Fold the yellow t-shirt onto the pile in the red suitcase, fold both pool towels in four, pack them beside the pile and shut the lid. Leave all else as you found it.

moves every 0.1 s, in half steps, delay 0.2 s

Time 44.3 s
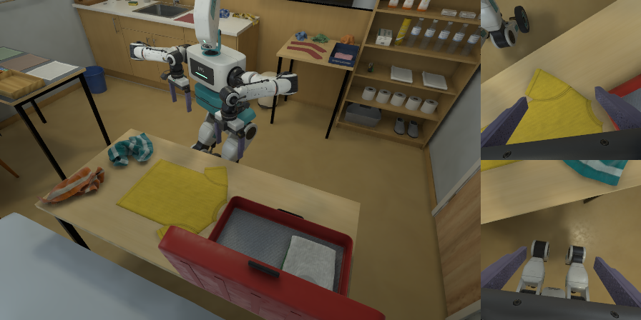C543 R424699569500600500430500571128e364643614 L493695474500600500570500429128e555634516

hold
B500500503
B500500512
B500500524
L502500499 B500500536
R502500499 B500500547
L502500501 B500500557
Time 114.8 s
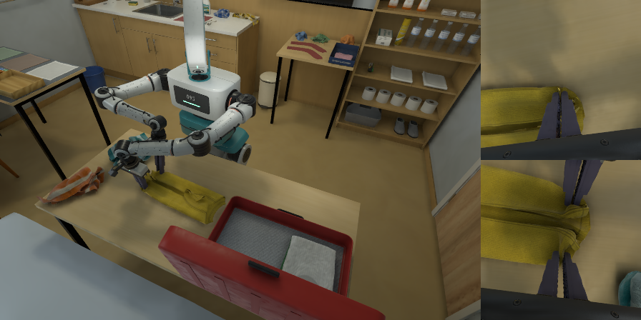C543 R406742482491597480410501544009e345665528 L392742458505599513411499545004e463669454

R508490498 L507488494
R508488498 L507486494
R510484497 L509484493
R512482497 L510482493501500498500
R513478494499500498500 L512478490
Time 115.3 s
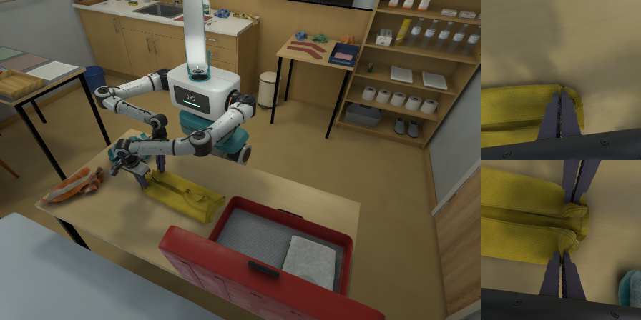C543 R407739481491598480410501544006e346664527 L394740456505599512411499545004e465668452

R516474491497500497500 L515474487
R523466487497500497500 L521466486
R529458486497500497500 L528458480e528472482
R537450483497500497500 L533450476
R541448482497498497500 L537446475
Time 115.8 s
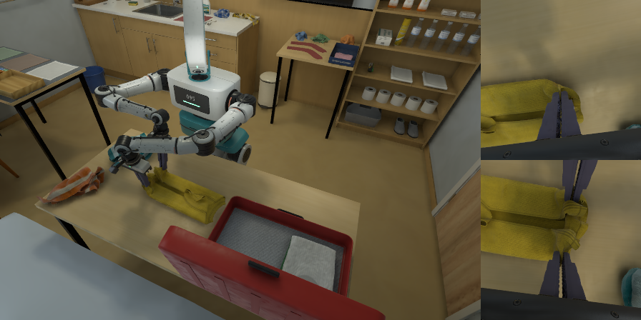C543 R412731479493597478410504544006e348661525 L398731453506599513411500545004e468665450

R544448479497498497500 L542450472
R547452476496500495500e530472475 L543452469
R549456476495500491500 L548456470
R551460475494498485500 L550458469
R556464472495498483500 L551464467
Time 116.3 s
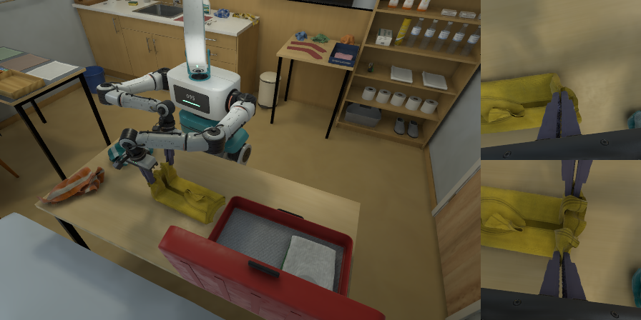C543 R423718474497597475410508543006e355654518 L408719446506599513411500545004e479657444

R558468469497498482500 L555468466
R560478469497496482500 L557478465500500500500e553486487
R560490469497496482500 L557492465e555492489
R560506469499498484500 L557506465502500501500e559504489
R560518469500498485500 L559518465503500503500
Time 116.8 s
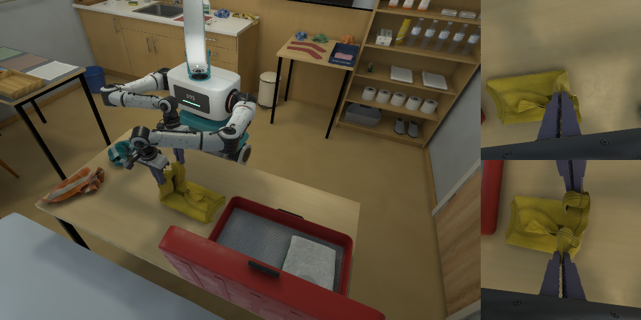C543 R440709465513595472412524541006e361653513 L424709436506599513411499545004e492653440

R558528469502498485500 L559528467503500503500
R556532472503498487500 L556532470503500503500
R553534473501498489500e531522483 L551534473502500506500
R549536474502498491500 L547536474502498508500
R545538477502500491500 L545538475502498508500
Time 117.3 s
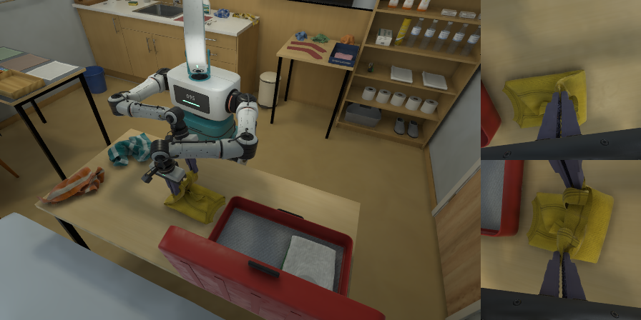C543 R454714458525593474415534540006e370660507 L439714427503599515411496545004e508657438

R542540480500500494500 L542540478502500508500
R536540481500498494500 L536540481502500508500
R533538484 L533538484502500508500
R528532488501500496500 L527532486502498506500e531510506
R524526489501500496500 L521526488502498506500e524508506
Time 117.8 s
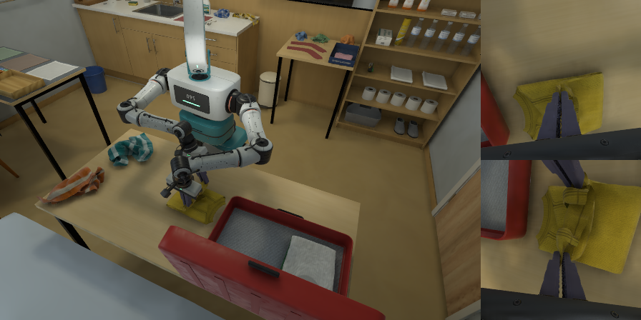C543 R467725451531592476417539539006e379667503 L450725421495598517411488544004e523664438

R516522491 L516524491e523506506
R512520492499500498500 L514520492499500504500
R511516495499500498500 L511514495499500504500
R511512495499500498500 L509512495501500504500
R509510495499500498500 L507512496
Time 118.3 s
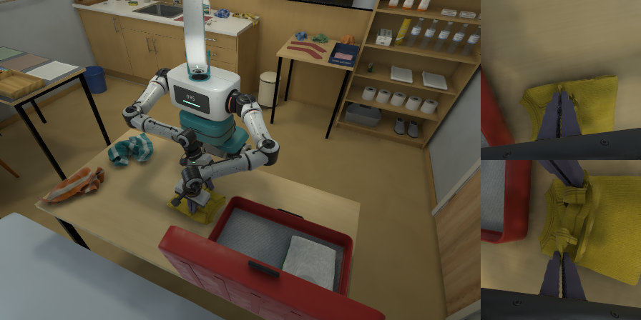C543 R472732448534591477418541539006e385672502 L456733418490598518411483543004e530666440

R508510498 L507512496501500502500
R506508498499500498500 L505510496501500504500
R506508498 L506508498
R504508499 L504506499501498502500
R502506499 L501506498
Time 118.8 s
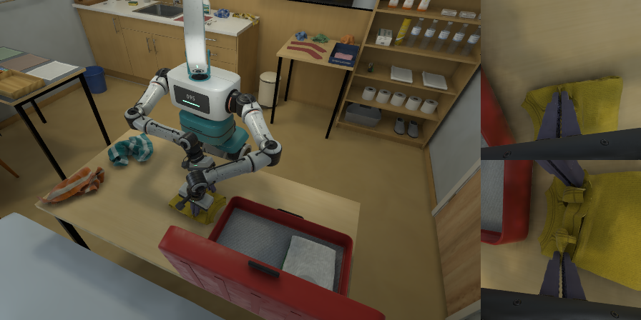C543 R475735447535591477418542539006e386674502 L459736417487597519412480543004e532668441

R502502499501500498500
L500502500
R500500500
hold
R500500500500500500507 L500500500501500502509
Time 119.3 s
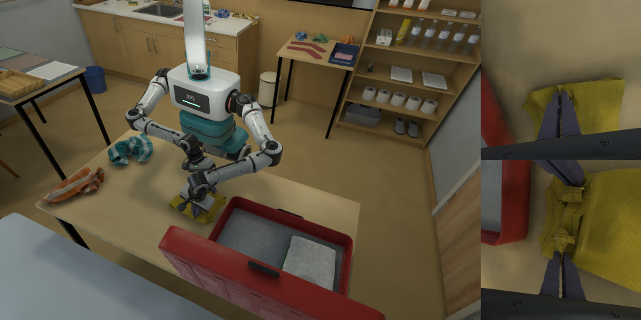C543 R475736447536590477419543540006e387675502 L459737417487597519412479543004e533668441

hold
R500498500500500500510 L500500500500500500510
R499496498 L500500500499500498505
R499496498498500501495 L502498499499500498505
R501498498
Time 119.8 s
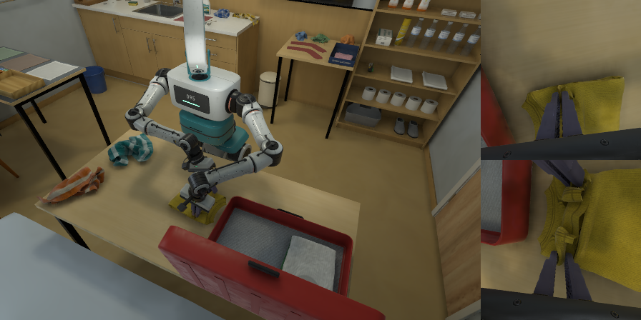C543 R475736447536590477419542540016e387675502 L459737417486597520412479543013e534669441

R502498499 L502500499500500500507
R502496499500500500506
R503496497499500498508 L502500499499500498503
R505498496497500497500 L506500498499502496500
R509500495496500495507 L508502498498502494500
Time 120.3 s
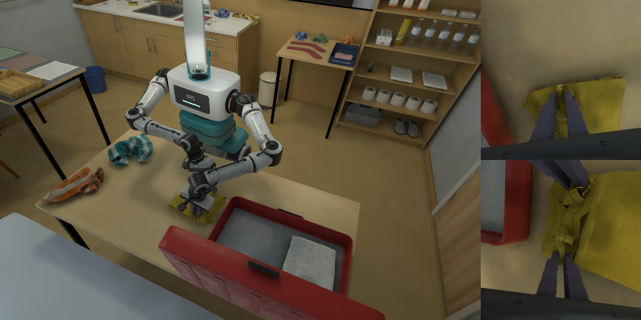C543 R476735447536590476418543539011e387675502 L459737417487597519412480543016e533668441

R515502494498500492500 L513504494498500492500
R518502491498500492500 L518504491495500491503
R524500489495498491500 L524504489495500491500
R525500487495498491500 L526504489497500490500
R525502487495500491500e508506500 L525504487497500490500
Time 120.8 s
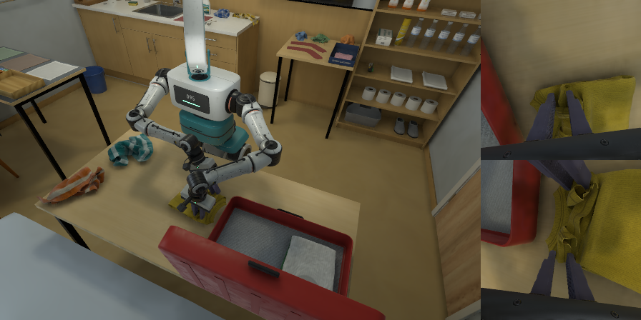C543 R479735445541587474421549538020e387677502 L463737415494598517411487544022e533668441

R528502488495500491500 L525504487495502491500
R528502488493500491500 L527502486496502493500
R526502489493500491503 L526502489498500492500
R518500491495500491500 L520502490498500492500
R513498494496500493506 L513500494498500494505
